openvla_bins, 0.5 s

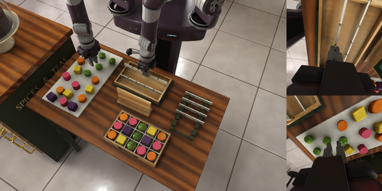R -254 -170 1075, 0 52 85, -68 62 -38, 16. L 13 -116 1106, -3 51 86, -48 75 -46, 3. Base. Camera 939, 0 -52 -85

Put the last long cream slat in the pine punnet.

128 128 128 128 128 128 44 127 133 130 126 131 125 1 128 128 128
